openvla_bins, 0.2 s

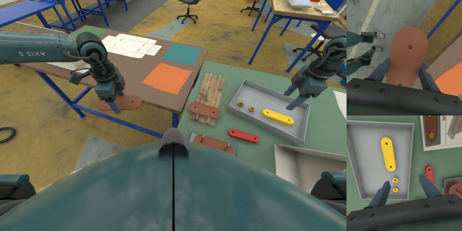R 466 -63 528, 0 58 81, -35 76 -55, 72. L -207 -51 506, 0 57 82, -4 -82 57, 71. Base. Head 0 55. Camera 1419, 0 -57 -82

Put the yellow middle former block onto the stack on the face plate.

147 135 150 129 132 135 166 128 128 128 128 128 128 141 128 128 128 128 128
